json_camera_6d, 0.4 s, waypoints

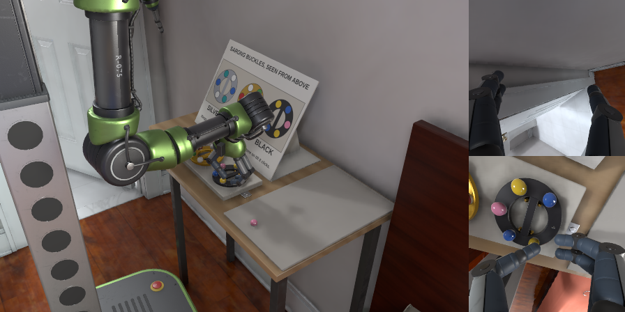R -13 65 1215, 0 84 55, 85 29 -45, 19, tips 0 -18 131, 12 19 131, -12 19 130. L -298 -567 1790, 9 15 98, 16 97 -16, 126, tips 0 75 145, 12 -74 147, -12 -74 147. Base. Camera 749, -1 -84 -54
{"right": {"position": [-0.013, 0.065, 1.215], "rotation": [0.531, -0.466, 0.708, 0.847, 0.288, -0.446], "gripper": 0.019, "thumb": [0.000, -0.018, 0.131], "index": [0.012, 0.019, 0.131], "middle": [-0.012, 0.019, 0.130]}, "left": {"position": [-0.298, -0.567, 1.790], "rotation": [0.983, -0.174, -0.063, 0.161, 0.973, -0.164], "gripper": 0.126, "thumb": [0.000, 0.075, 0.145], "index": [0.012, -0.074, 0.147], "middle": [-0.012, -0.074, 0.147]}, "base": [0.000, 0.000, 0.000]}

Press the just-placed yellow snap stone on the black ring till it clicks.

{"right": {"position": [0.006, 0.076, 1.163], "rotation": [0.713, -0.387, 0.585, 0.701, 0.380, -0.604], "gripper": 0.030, "thumb": [0.000, -0.024, 0.132], "index": [0.012, 0.019, 0.130], "middle": [-0.012, 0.019, 0.130]}, "left": {"position": [-0.299, -0.568, 1.791], "rotation": [0.983, -0.174, -0.064, 0.162, 0.973, -0.163], "gripper": 0.126, "thumb": [0.000, 0.075, 0.145], "index": [0.012, -0.074, 0.147], "middle": [-0.012, -0.074, 0.147]}, "base": [0.000, 0.000, 0.000]}
